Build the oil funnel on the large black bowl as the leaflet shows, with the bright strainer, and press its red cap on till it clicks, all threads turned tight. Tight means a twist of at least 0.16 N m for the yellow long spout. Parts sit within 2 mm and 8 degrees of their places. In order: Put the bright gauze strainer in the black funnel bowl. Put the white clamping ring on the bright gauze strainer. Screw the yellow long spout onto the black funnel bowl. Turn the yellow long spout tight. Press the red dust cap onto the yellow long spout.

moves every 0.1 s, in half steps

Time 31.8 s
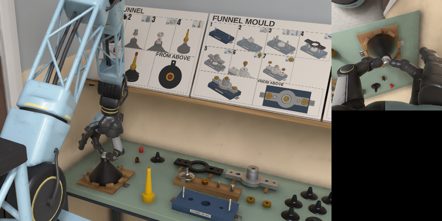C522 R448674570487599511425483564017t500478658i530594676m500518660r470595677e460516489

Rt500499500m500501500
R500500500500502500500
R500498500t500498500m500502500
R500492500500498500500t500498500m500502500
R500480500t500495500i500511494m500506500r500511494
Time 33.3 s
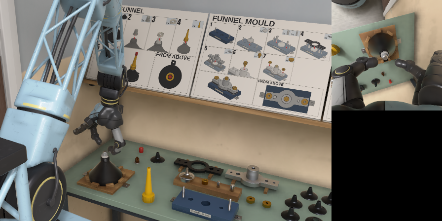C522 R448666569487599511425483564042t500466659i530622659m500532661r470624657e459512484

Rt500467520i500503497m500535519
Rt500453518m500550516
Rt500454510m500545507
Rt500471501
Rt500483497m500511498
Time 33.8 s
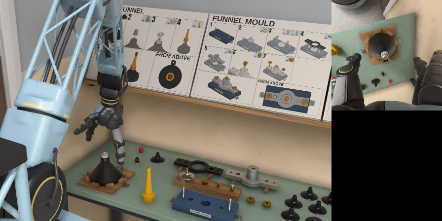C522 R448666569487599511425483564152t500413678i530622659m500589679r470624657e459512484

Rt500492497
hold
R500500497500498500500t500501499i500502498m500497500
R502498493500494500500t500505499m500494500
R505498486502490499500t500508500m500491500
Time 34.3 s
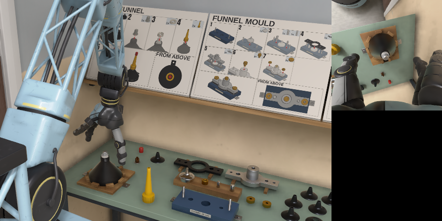C522 R448666569487599510424483562152t500411676i530621660m500587679r470624657e459512483

R506498482500486497500t500510499i500503497m500490499
R510500477499482496500t500510499m500490499
R516502472501476494500t500509500m500490500
R524504469501472494500t500507500m500490500
R528504471501472494500t500506500m500489500
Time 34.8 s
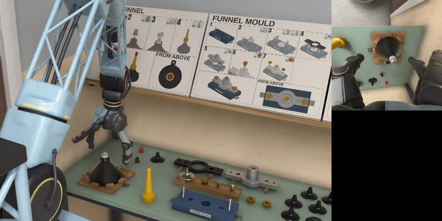C522 R453666561489599509411486544121t500425676i530621661m500570678r470624657e462510480

R529508475499472496500t500506500m500488500
R530510477499472496500t500507500m500488500
R534512479498474494500t500508500m500489500
R534514479498474494500t500508500m500489500
R534516481499474496500t500509500m500489500
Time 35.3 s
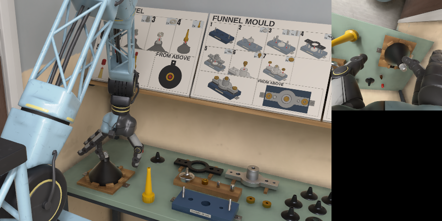C522 R462669555492600506402491519095t500435676i530621661m500553678r470624657e468511478

R535518483499474496500t500509500m500488500
R538520483498474494500t500509500m500488500
R536520485498474494500t500509500m500488500
R539522485499476496500t500509500m500495500
R540524486499478496500t500509500m500495500
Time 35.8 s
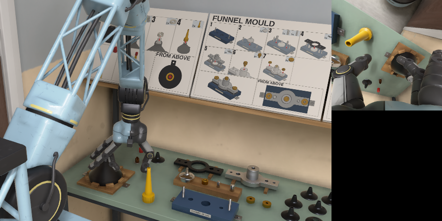C522 R472675551495600503400495495068t500447676i530621661m500538678r470624657e474514478

R540526489498478494500t500510500m500496500
R539526492498478494500t500511500
R538524493498480497500t500512500m500498500
R536522495498484497500t500502499m500496499
R532520498499488496500t500507498i500502499m500487497r500496504
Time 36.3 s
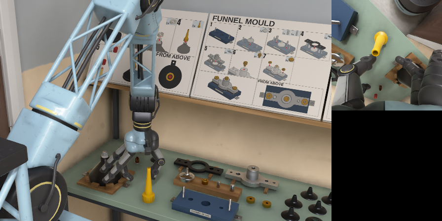C522 R483682549499600500403499477051t500458676i530621661m500533678r470624657e481519481

R523516500500490497500t500503500i500504496m500501500r500501500
R516512501499492498500t500503500m500499500
R510506500t500503501m500507502
R506504501t500502500m500504501
R503502500502500499500
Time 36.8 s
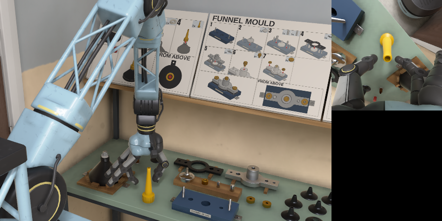C522 R486684550499600500404499473047t500463676i530624657m500533678r470624658e483521482

hold
hold
hold
hold
R501500492t500503500m500496500r500501499
R504502482t500505500m500495500
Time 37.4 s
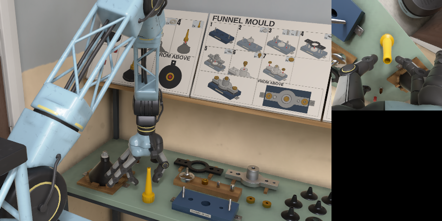C522 R486684549500600500404500472046t500464676i530624657m500533678r470624658e483521482

R507504469m500495500
R510506464t500505500m500495500
R509506465t500505500m500495500
R508504471t500505500m500495500
R505504481t500505500m500495500
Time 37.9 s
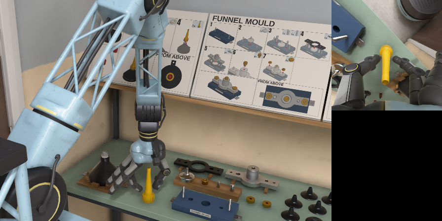C522 R488686540500600501404500472031t500471676i530624657m500525678r470623659e484519478

R503502488t500505500m500495500
Rt500505500m500495500
Rt500505500m500495500
R502500499500502500500t500505500m500495500
Rt500505500m500495500
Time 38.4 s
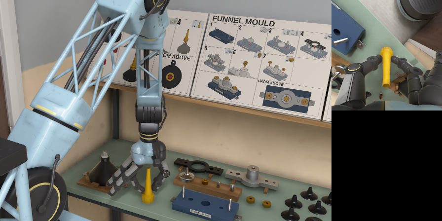C522 R488686539500600501404500473020t500477676i530624657m500520678r470623659e484518478

R500500500t500503499i500499501m500493498r500501499
Rt500511496i500495504m500481492r500498502
Rt500518492i500493506m500471485r500494505
Rt500520491i500492506m500469484r500491507
Rt500521491i500492506m500469485r500491507
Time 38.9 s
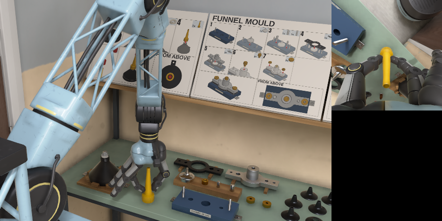C522 R488686539500600501404500473016t500479675i530617663m500518678r470614666e484518478

R500494500i500492506r500494505
R498484501t500520492i500492505r500497502
R491470505500494500500i500492505
R481458512500484500500i500492505r500498501
R466450521498472501500i500492505r500497502e482478484
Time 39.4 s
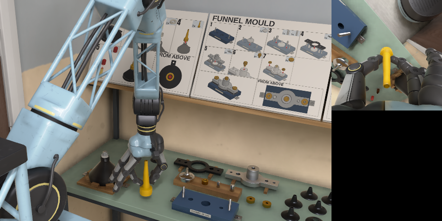C522 R487680540500600501405500468016t500479675i530607670m500518678r470608670e483515475

R452448530498462501500i500492504r500497502e481480485
R441444535500454500500i500492504r500496502
R438442538500448500500i500493504r500498501
R437440539500448500500
R435442540498448501500r500497501
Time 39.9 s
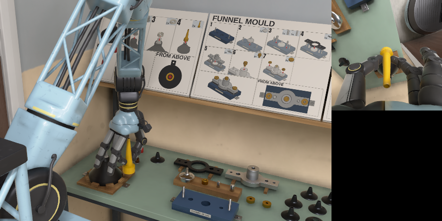C522 R469663551500600500431500428016t500479675i530596676m500518678r470604672e478511471

R435442540500448503500
R435446540501448502500
R435452543501446502500r500495502
R432462546500446500500
R438480544498450501500r500495502
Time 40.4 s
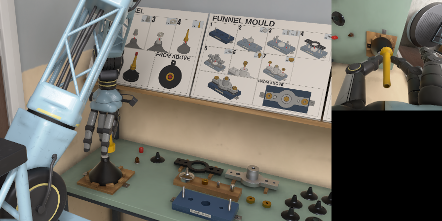C522 R451650562500600500475500403016t500479675i530595676m500518678r470597675e476511472

R445494540501458502500
R459508532501468502500
R468518525500474500500
R481518518500484500500
R490512510501492502500
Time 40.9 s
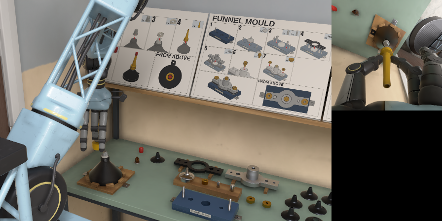C522 R442653569499600499500499400016t500479675i530595676m500518678r470595676e477517481

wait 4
R500500500
hold
hold
hold
R507500499
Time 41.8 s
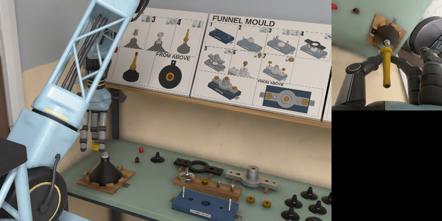C522 R442653569499600500500500400016t500479675i530595676m500518678r470595676e477518481

R516500498
R528500496
R532504498
R523514500
R508520501
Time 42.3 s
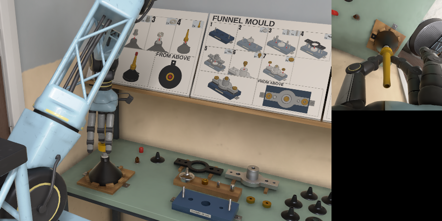C522 R448655569499600500500500400016t500479675i530595676m500518678r470595676e480518481

R502518499
R500510500
R500504500
hold
hold
hold
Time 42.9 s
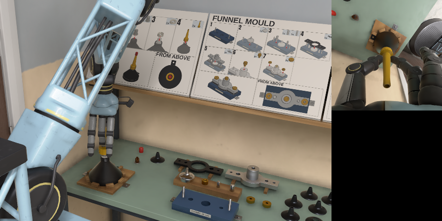C522 R448658569499600500500500400016t500479675i530595676m500518678r470595676e481519482

hold
R497502500
R497506500
R500510500
R500510500
R500510500
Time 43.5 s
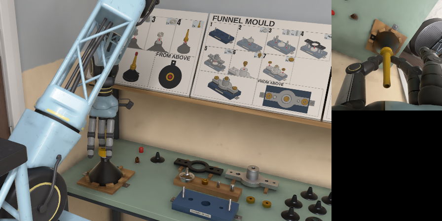C522 R448660569499600500500500400016t500479675i530595676m500518678r470595676e481520483

R500510500
R502510499
R502510499
R500510500
R500510500
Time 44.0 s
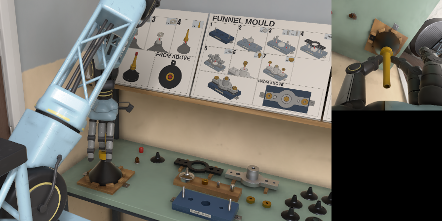C522 R448662569499600500500500400016t500479675i530595676m500518678r470595676e481522484

R502510499
R499498498
hold
R500500500
hold
hold
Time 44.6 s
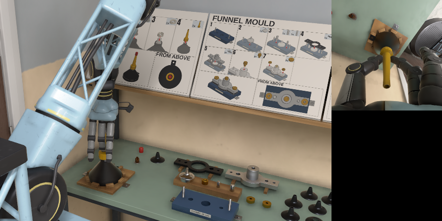C522 R448662569499600500500500400016t500479675i530595676m500518678r470595676e481522484

hold
R500500500500522500500
R500500500500548500500
R498500501499572498500
R498502501499586498500
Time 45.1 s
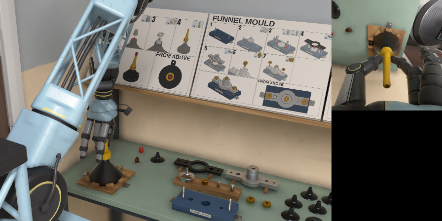C522 R448662569499600500468499405016t500479675i530595676m500518678r470595676e476520485

R498502501500592500500
R500502500500594500500
R500502500499594498500
R500502500499592498500
R500502500500592500500
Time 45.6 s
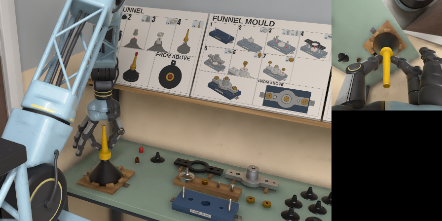C522 R448663570499600500404499472016t500479675i530595676m500518678r470595676e464515486

R501502502500594500500
R501502502499594498500
R500502500497592500500
R500502500500592500500
R502502499500594500500
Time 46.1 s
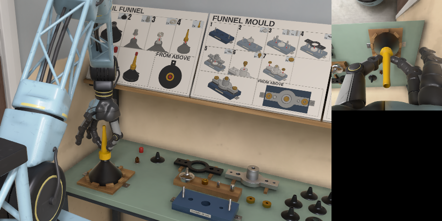C522 R448663570499600500413499549016t500479675i530595676m500518678r470595676e453513487

R500502500499594498500
R503502500499592498500
R502502499500592500500
R500502500500592500500
R500502500497594500500
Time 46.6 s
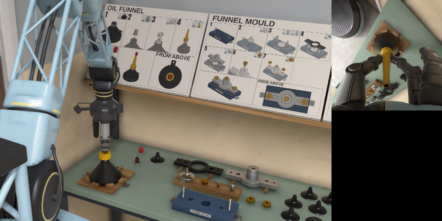C522 R449663570499600500492500600016t500479675i530595676m500518678r470595676e443512488

R500502500497594500500
R500502497500592500500e452502504
R500502497500592500500
R499502498499592498500
R500502500499592498500
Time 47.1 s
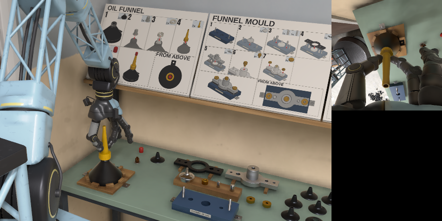C522 R449663569499600500572501569016t500479675i530595676m500518678r470595676e431513489

R499500498499594498500
R499502498500594500500
R499502498500592500500
R499500498498592501500
R499502498498594501500
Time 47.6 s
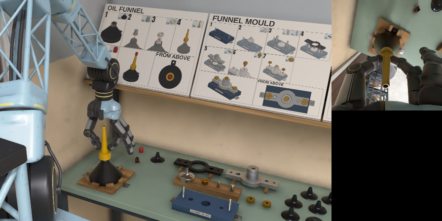C522 R449663569499600500599501488016t500479675i530595676m500518678r470595676e419515490

R497502500499594498500
R497500500499592498500
R497502500500592500500
R500502500500592500500
R498502501500590500500
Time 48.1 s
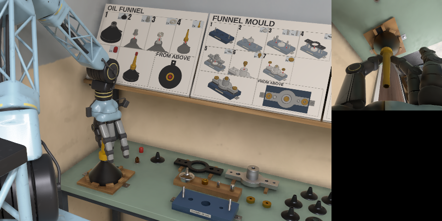C522 R448663569499600500554500416016t500479675i530595677m500518678r470595676e408519492

R498502501500574500500
R498500501500552500500
R500502500500528500500
hold
hold
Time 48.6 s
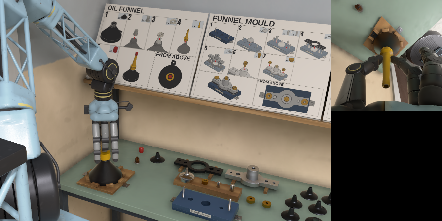C522 R448663569499600500522500403016t500479675i530595677m500518678r470595676e402521493

hold
R500500500t500510496m500484494
R500498500500498500500t500499500m500499500
Rm500501500
R500500500500494500500
R500500500500474500500t500499500e507496499
R502500499500452500500m500500499
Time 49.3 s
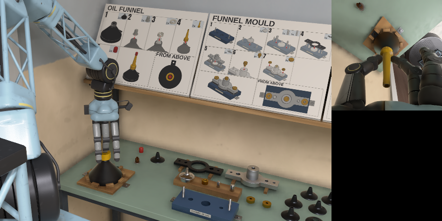C522 R448663569500600500531500405020t500477676i530595677m500520678r470595676e402521493

R502500499501430502500t500495500i500502499m500504500r500502499
R503500500501414502500t500494500i500515491m500507500r500514492
R501498502500408500500t500495500i500517491r500517491
R500500500500408500500t500498500i500517490m500503500r500516490
R501500502501408502500i500516489r500514491
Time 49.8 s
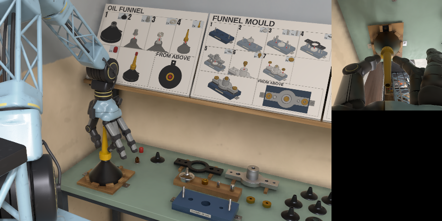C522 R448663569500600499585500447032t500471676i530609669m500526678r470609669e413517491

R504498502501408502500i500511491r500512491
R501498502500408500500i500509492r500510493
R498500501500408500500i500504496r500506495
R498500501501408502500i500503497
R501500502501408502500i500503497
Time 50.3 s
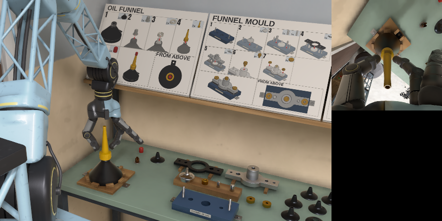C522 R448663570500600500592501540032t500471676i530619662m500527678r470624658e425514490

R500500500501408502500
R498500501501410502500i500506494e535496496
R500498500500410500500
R499498498500408500500
R500500500501408502500
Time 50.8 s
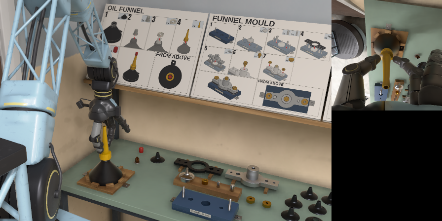C522 R448663570500600500528500596032t500471676i530619662m500527678r470624657e435513489

R500500500501408502500
R498500501500408500500
R497500500500408500500
R499500498501408502500
R500500497501410502500
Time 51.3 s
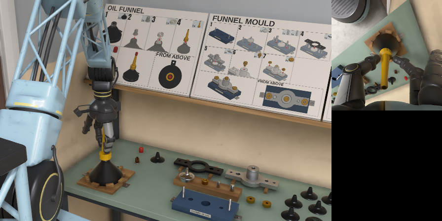C522 R447663570499600500444500583032t500471676i530619662m500527678r470624657e447513488

R500500497500410500500
R499500498500408500500
R500500500500408500500
R500500497501408502500
R499502498501408502500
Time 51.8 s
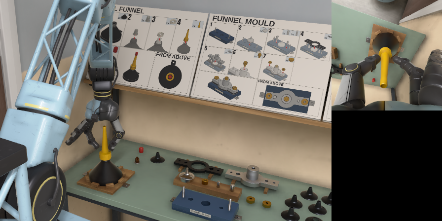C522 R447663570499600500400499510032t500471676i530619662m500527678r470624657e458514486

R500500497500408500500
R502500499500408500500
R502500499501410502500
R502500499501410502500
R500500497500408500500e539514498
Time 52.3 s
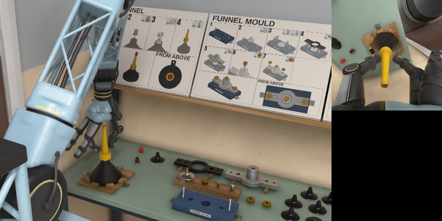C522 R448663569499600500423499437032t500471676i530619662m500527678r470624657e470517485

R502500499500408500500
R502502499500408500500
R503500500501408502500
R500500500501412502500
R502500499500428500500
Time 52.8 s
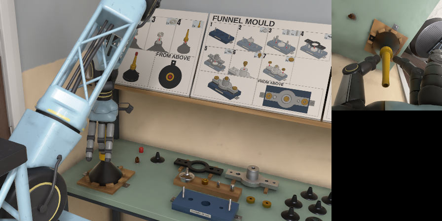C522 R448663569499600500508500400032t500471676i530619662m500527678r470624657e482523484

R500502500500448500500e547528499
R500500500500474500500
R503500500500492500500
hold
hold
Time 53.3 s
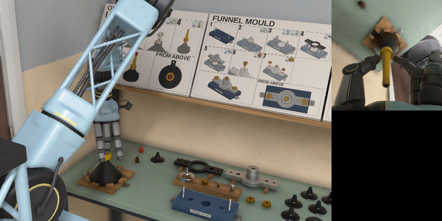C522 R448663569500600500532500405032t500471676i530619662m500527678r470624657e488526484

R504500499t500501500m500498500e513508497
R506500498501502502500t500505500m500495500e522512496
Re520512497
R502500499500504500500t500505500m500495500e517512499
R500500500500506500500t500505500m500495500e508508501
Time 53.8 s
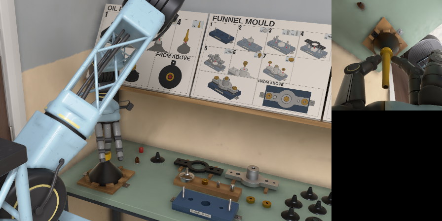C522 R449663569499600500531500405024t500475676i530619662m500522678r470624657e493529484

R500500500500510500500t500501500m500495500
R500500500500528500500t500499500m500495500
R499500498500550500500t500507498i500504496m500489496r500498502
R500502500500572500500t500516494i500501499m500479490r500494505
R498502501497586500500t500523491i500497502m500471485r500493506
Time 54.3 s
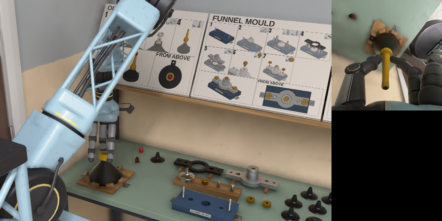C522 R449664569499600500494500400018t500477676i530618663m500518678r470623659e488526484

R498500501497592500500i500495504r500492506
R498500501500594500500i500495504m500471486r500492506
R497500500500594500500i500497502r500492506
R498500501499594498500i500498501r500492505
R500500503499594498500i500498501r500492505
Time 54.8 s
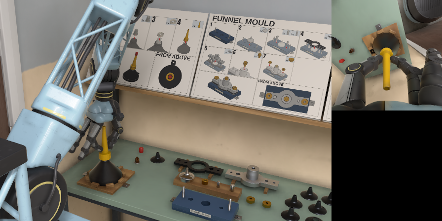C522 R448664569499600500419499442016t500478675i530609669m500518677r470611668e475520485

R498500501499594498500i500497502r500492505
R501502502500594500500i500495503r500492505
R501500502500594500500i500495503r500492504
R501500502499594498500
R500502503499594498500i500497501
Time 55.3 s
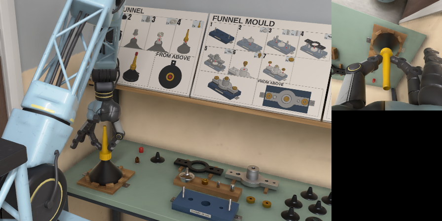C522 R448664570499600500404499527016t500478675i530604672m500518677r470598675e463516486

R500502503500594500500i500497501r500496501
R502500503500594500500
R504502502499594498500i500495502
R503502500499594498500
R503502500500594500500i500495502
